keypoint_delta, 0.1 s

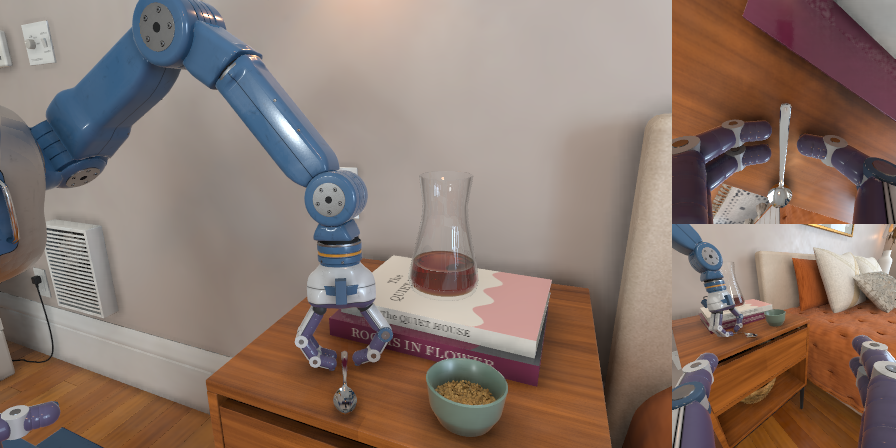R -228 240 227, 92 13 37, 38 -1 -93, 126, tips 0 -75 146, 12 74 147, -12 74 147. L -3 358 521, 0 99 -14, 100 0 -1, 21, tips 0 20 129, 12 -18 131, -12 -18 131. Camera 361, -1 28 96, 100 4 0

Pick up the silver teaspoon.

R500500500500500500500500500 L499507500502500501502500501t500500500i500500500m500500500
